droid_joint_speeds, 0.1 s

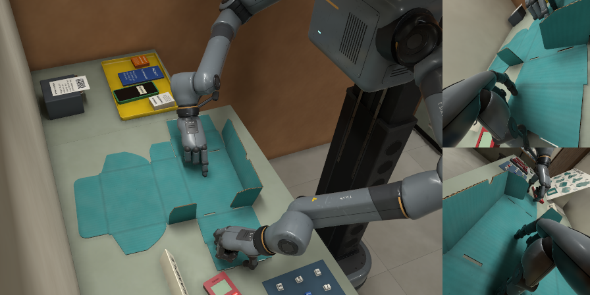R joints 25 46 -52 105 67 -50 -33, 473 -71 16, 1 2 -100, 20 98 2, 67, tips 17 -12 122, 28 99 125, 6 43 75, -13 40 67. L joints 36 75 -79 105 62 -8 -4, 518 258 12, 15 -3 -99, -62 77 -12, 37, tips 15 -10 113, 27 -82 114, 6 -44 75, -13 -40 67. Torso joints 779. Base. Camera 838 774 979, -33 -63 -70, -91 42 5

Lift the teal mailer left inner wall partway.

[0.00, 0.00, 0.00, 0.00, 0.00, 0.00, 0.00, 0.46, 0.000, 0.000, 0.000, 0.000, 0.000, 0.000, 0.000, 0.000, 0.000, 0.000, 0.000, 0.000, -0.01, 0.05, 0.04, 0.07, -0.02, -0.04, 0.04, 0.63, 0.000, 0.000, 0.000, 0.000, 0.000, 0.000, 0.000, 0.000, 0.000, 0.000, 0.000, 0.000, 0.000, 0.000, 0.000, 0.00]
